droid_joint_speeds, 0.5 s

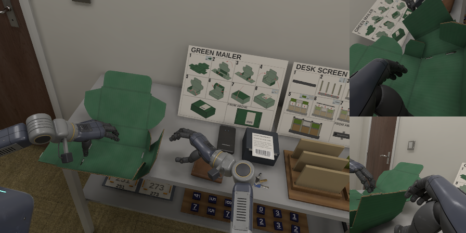R joints 71 64 -66 78 132 -62 -40, 545 -259 863, 18 77 -62, 70 35 63, 54, tips 15 12 125, 21 82 126, 4 82 125, -12 82 122, -28 85 109. L joints 33 85 -77 97 68 -54 10, 549 3 824, 28 -9 -96, -57 79 -24, 96, tips 15 12 123, 21 -105 124, 4 -107 125, -13 -106 122, -28 -104 102. Torso joints 341. Base. Camera -58 -279 1568, 73 4 -68, 12 -99 6

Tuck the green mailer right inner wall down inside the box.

[-0.32, 0.20, -0.14, -0.48, 0.05, -0.13, 0.20, 0.30, 0.000, -0.011, 0.000, 0.000, 0.010, 0.000, 0.000, 0.010, 0.000, 0.000, 0.009, 0.000, 0.002, 0.007, 0.000, -0.13, -0.26, 0.03, 0.52, -1.18, -0.18, 1.12, 0.00, 0.000, 0.000, 0.000, 0.000, 0.000, 0.000, 0.000, 0.000, 0.000, 0.000, 0.000, 0.000, 0.000, 0.000, 0.000, -0.001, 0.000, 0.000, 0.000]
